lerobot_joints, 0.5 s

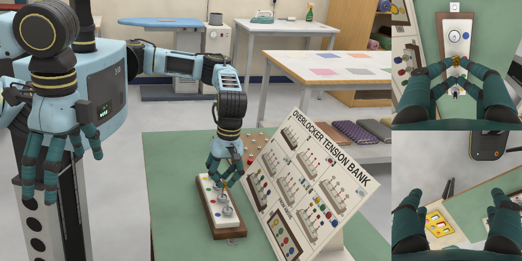R joints 47 128 -19 124 -49 102 106, 260 -399 348, 0 0 -100, 0 100 0, 112, tips 19 -66 131, 19 66 131, -19 66 131, -19 -66 131. L joints 85 17 -88 92 -94 92 -79, 446 3 122, -1 1 -100, -90 -44 1, 8, tips 18 11 131, 19 -13 131, -19 -9 129, -19 7 129. Torso joints 731. Base. Camera 578 -807 660, -23 87 -44, 96 28 5
{"right_j1.pos": 47.1, "right_j2.pos": 128.2, "right_j3.pos": -18.5, "right_j4.pos": 123.6, "right_j5.pos": -49.2, "right_j6.pos": 101.8, "right_j7.pos": 106.0, "right_grip.pos": 100, "right_thumb_x.pos": 18.6, "right_thumb_y.pos": -65.8, "right_thumb_z.pos": 131.2, "right_index_x.pos": 18.6, "right_index_y.pos": 65.7, "right_index_z.pos": 131.2, "right_middle_x.pos": -18.6, "right_middle_y.pos": 65.7, "right_middle_z.pos": 131.2, "right_ring_x.pos": -18.6, "right_ring_y.pos": -65.7, "right_ring_z.pos": 131.2, "left_j1.pos": 85.5, "left_j2.pos": 17.2, "left_j3.pos": -87.6, "left_j4.pos": 92.1, "left_j5.pos": -93.7, "left_j6.pos": 91.6, "left_j7.pos": -78.9, "left_grip.pos": 7, "left_thumb_x.pos": 18.4, "left_thumb_y.pos": 11.2, "left_thumb_z.pos": 130.9, "left_index_x.pos": 18.6, "left_index_y.pos": -13.0, "left_index_z.pos": 131.3, "left_middle_x.pos": -18.6, "left_middle_y.pos": -8.6, "left_middle_z.pos": 129.0, "left_ring_x.pos": -18.6, "left_ring_y.pos": 7.3, "left_ring_z.pos": 129.2, "t1.pos": 730.5, "forward.pos": 0.0, "left.pos": 0.0, "turn_left.pos": 0.0}

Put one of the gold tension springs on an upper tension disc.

{"right_j1.pos": 47.2, "right_j2.pos": 128.2, "right_j3.pos": -18.5, "right_j4.pos": 123.6, "right_j5.pos": -49.0, "right_j6.pos": 101.9, "right_j7.pos": 106.0, "right_grip.pos": 100, "right_thumb_x.pos": 18.6, "right_thumb_y.pos": -65.8, "right_thumb_z.pos": 131.2, "right_index_x.pos": 18.6, "right_index_y.pos": 65.7, "right_index_z.pos": 131.2, "right_middle_x.pos": -18.6, "right_middle_y.pos": 65.7, "right_middle_z.pos": 131.2, "right_ring_x.pos": -18.6, "right_ring_y.pos": -65.7, "right_ring_z.pos": 131.2, "left_j1.pos": 85.5, "left_j2.pos": 10.6, "left_j3.pos": -87.8, "left_j4.pos": 83.1, "left_j5.pos": -94.5, "left_j6.pos": 90.5, "left_j7.pos": -80.7, "left_grip.pos": 0, "left_thumb_x.pos": 18.4, "left_thumb_y.pos": 8.1, "left_thumb_z.pos": 129.6, "left_index_x.pos": 18.6, "left_index_y.pos": -7.7, "left_index_z.pos": 129.3, "left_middle_x.pos": -18.6, "left_middle_y.pos": -8.9, "left_middle_z.pos": 128.9, "left_ring_x.pos": -18.6, "left_ring_y.pos": 7.6, "left_ring_z.pos": 129.1, "t1.pos": 730.5, "forward.pos": -0.2, "left.pos": 0.0, "turn_left.pos": 0.0}
